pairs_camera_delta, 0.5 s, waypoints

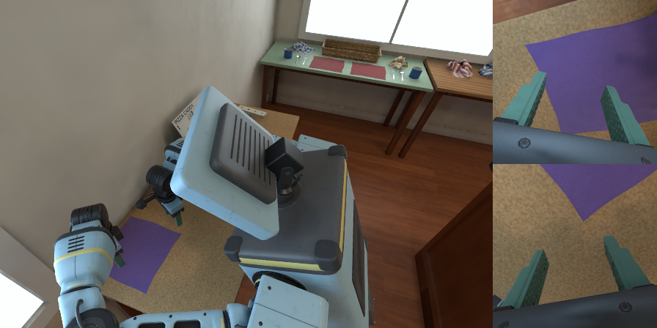R -267 194 931, -3 72 70, -70 -51 50, 60. L -418 295 816, -3 72 69, -69 -51 51, 60. Base. Camera 1749, 3 -72 -69

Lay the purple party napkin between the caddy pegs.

R: position x=-118 y=-41 z=+33 rotation rx=+1.3 ry=-18.6 rz=-17.7 | L: position x=-37 y=-3 z=-3 rotation rx=+0.8 ry=-18.6 rz=-18.0 | base forward=+0 left=+0 turn_left=+0.0
